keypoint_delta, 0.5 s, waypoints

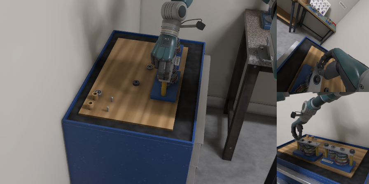R 122 707 993, -1 100 -2, -32 -2 -95, 18, tips 16 30 124, 24 63 125, 6 63 125, -10 41 57, -21 40 53. Base. Camera 831, 2 62 78, 100 -3 0

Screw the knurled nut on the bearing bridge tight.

R503501501501501479491501519t502519494i499490497m500489495r500502498l500502499 B500500500
